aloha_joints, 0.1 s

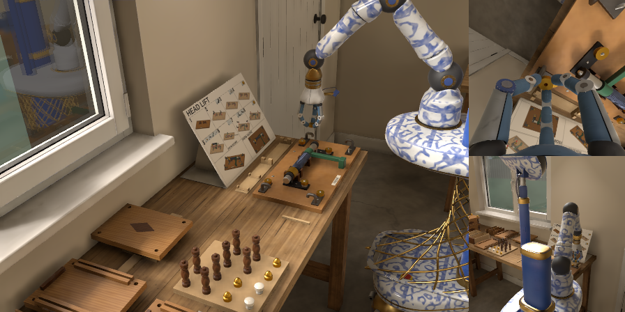R joints -18 32 -2 106 2 42 -79, 495 125 100, 0 0 -100, -7 100 0, 19, tips 0 -19 147, 14 8 146, -16 8 146. Torso joints 518. Base. Camera -71 1762 893, 43 -77 -47, -88 -46 -5
[-0.311, 0.551, -0.039, 1.852, 0.031, 0.737, -1.385, 0.14, 0.000, -0.019, 0.147, 0.014, 0.008, 0.146, -0.016, 0.008, 0.146, 0.518, 0.000, 0.000, 0.000]

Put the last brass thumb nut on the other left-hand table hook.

[-0.313, 0.550, -0.040, 1.852, 0.030, 0.737, -1.383, 0.03, 0.000, -0.009, 0.142, 0.004, 0.001, 0.140, -0.006, 0.001, 0.141, 0.518, -0.002, -0.022, 0.000]
